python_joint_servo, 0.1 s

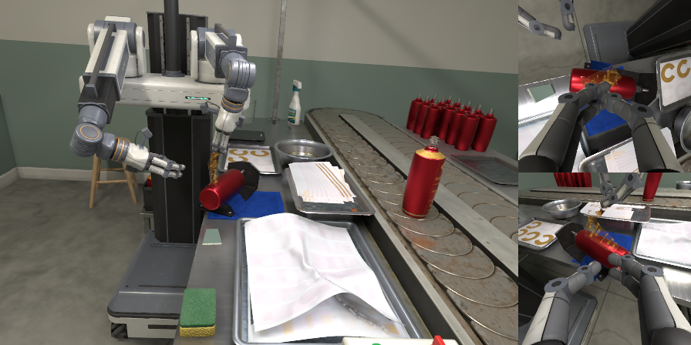R joints -8 64 94 62 -91 -30, 423 99 153, -34 85 -40, 92 38 1, 10, tips 0 -14 146, 12 13 147, -12 13 146. L joints 14 83 7 8 -104 -27, 387 218 204, -31 -21 -93, -93 26 25, 0, tips 0 -1 143, 12 0 146, -12 5 143. Torso joints 712. Camera 1325 284 529, -92 5 -38, 3 100 7
right.servo_j([-0.135, 1.108, 0.094, 1.089, -1.594, -0.531])
right.gripper.move(0.010)
right.move_thumb(0.000, -0.014, 0.146)
right.move_index(0.012, 0.013, 0.147)
right.move_middle(-0.012, 0.013, 0.146)
left.servo_j([0.237, 1.453, 0.007, 0.136, -1.813, -0.464])
left.gripper.move(0.000)
left.move_thumb(0.000, -0.001, 0.143)
left.move_index(0.012, 0.000, 0.146)
left.move_middle(-0.012, 0.005, 0.143)
torso.move(0.712)

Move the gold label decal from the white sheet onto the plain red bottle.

right.gripper.move(0.011)
right.move_middle(-0.012, 0.014, 0.147)
left.move_thumb(0.000, -0.025, 0.126)
left.move_index(0.012, 0.023, 0.132)
left.move_middle(-0.012, 0.021, 0.133)
